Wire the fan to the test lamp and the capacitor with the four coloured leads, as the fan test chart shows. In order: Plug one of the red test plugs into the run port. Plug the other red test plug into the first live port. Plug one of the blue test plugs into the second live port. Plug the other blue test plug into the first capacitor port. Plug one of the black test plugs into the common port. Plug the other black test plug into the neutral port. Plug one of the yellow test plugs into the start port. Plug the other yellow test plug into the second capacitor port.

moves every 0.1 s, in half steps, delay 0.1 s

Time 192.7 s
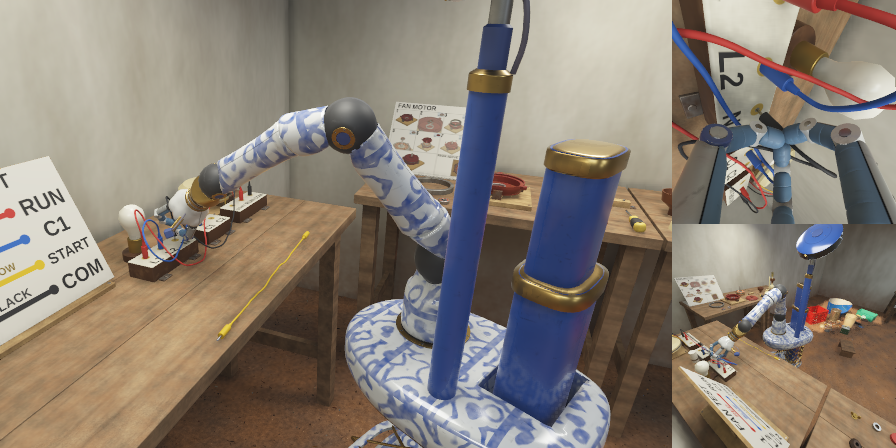C523 R402617514441561552454421540001t500492630i508502634m491502634e506542452

R500506500t500506497i485493489m514495489
R502508499t500507496i484493487m515494488
Ri483492486m516493487
R500506500
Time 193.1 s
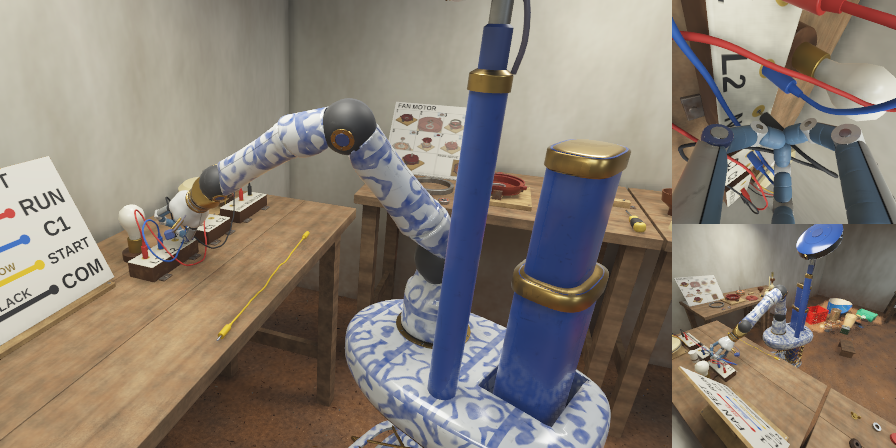C523 R402617514440561552454421540001t500493630i508503634m491503634e505542451

hold
hold
hold
hold
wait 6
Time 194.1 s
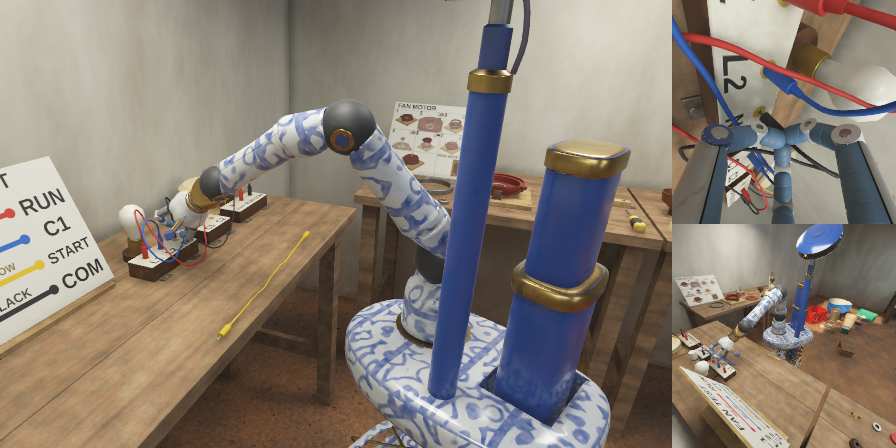C523 R402618514440561552454421540000t500493630i508503634m491503634e505542451

R500510500
R500516500
R500520500
R500524500
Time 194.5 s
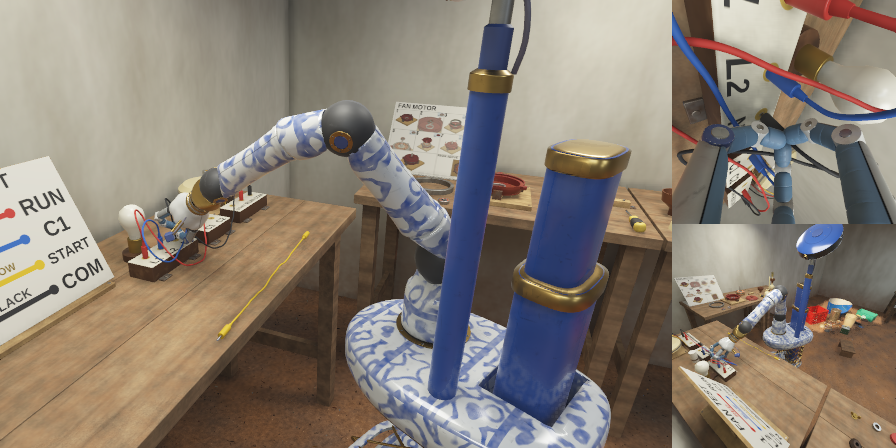C523 R402619514440561552454421540000t500494630i508504634m491504634e505543450

R500528500t500506496
R498528501
hold
hold
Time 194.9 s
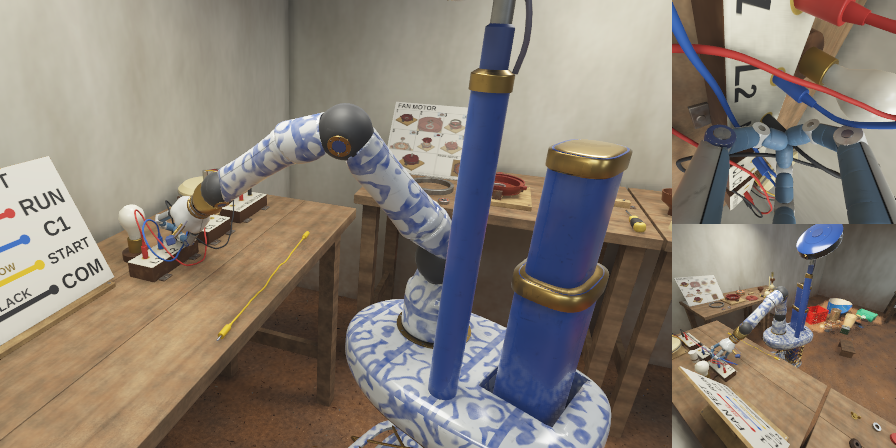C523 R402620513440560552455420540001t500495630i508506634m491506634e503544449

hold
R497512502
R497504502
R497498502t500500499i489493491m511493491
R498494501t500492501i500500496m501500496
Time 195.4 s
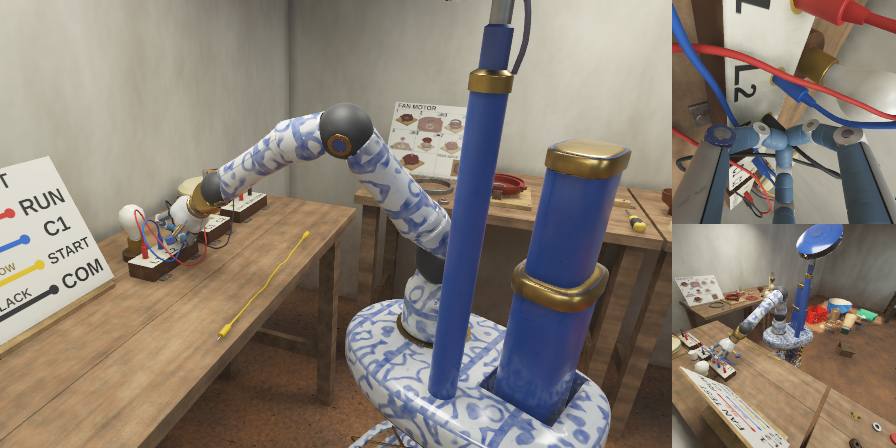C523 R402620514440561552454421540000t500495630i508505634m491505634e504544449

R498492501t500487503i508505499m493505499
Ri509507499m492506499
R502494499t500491502i509506501m492506501
R505494497i504503501m496503501
